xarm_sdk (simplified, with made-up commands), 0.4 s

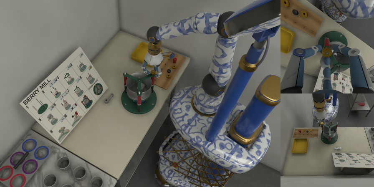R 358 87 192, -2 0 -100, -23 97 0, 35, tips 0 -26 147, 22 13 147, -22 13 147. Base. Camera -158 788 1222, 38 -44 -82, -75 -66 1
arm.set_servo_cartesian([357.7, 87.3, 191.6, 179.8, -1.3, -166.8])
arm.set_gripper_position(210)
arm.move_thumb(0.0, -25.7, 146.9)
arm.move_index(22.1, 13.3, 146.7)
arm.move_middle(-21.8, 12.6, 146.6)
base.move(0.0, 0.0, 0.0)

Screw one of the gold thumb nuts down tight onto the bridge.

arm.set_servo_cartesian([358.3, 88.3, 191.2, 179.9, -0.9, -115.6])
arm.set_gripper_position(148)
arm.move_thumb(0.0, -19.3, 146.9)
arm.move_index(18.0, 10.1, 146.7)
arm.move_middle(-17.7, 9.6, 146.6)
